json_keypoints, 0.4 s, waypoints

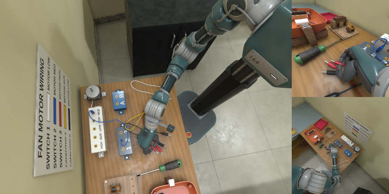R 487 -13 -2, -5 49 -87, 100 8 -1, 1, tips 18 33 106, 20 55 109, 7 44 71, -10 40 63, -21 39 57. Base. Camera 578 -34 865, -25 -22 -94, -77 64 6
{"arm": {"points": [492.4, -71.8, 102.2, 476.3, -13.4, -2.0, 497.3, -11.7, -2.1], "thumb": [18.1, 33.4, 106.1], "index": [19.6, 55.2, 108.7], "middle": [6.7, 43.7, 70.7], "ring": [-10.1, 40.4, 62.7], "little": [-21.1, 39.5, 56.6]}, "base": [0.0, 0.0, 0.000]}

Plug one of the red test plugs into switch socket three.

{"arm": {"points": [491.9, -71.6, 100.7, 476.4, -13.3, -3.5, 496.4, -11.6, -3.6], "thumb": [18.4, 43.0, 101.4], "index": [20.9, 43.5, 101.8], "middle": [6.7, 43.7, 66.8], "ring": [-10.1, 41.0, 59.1], "little": [-20.9, 39.7, 53.7]}, "base": [-0.2, 0.0, 0.000]}
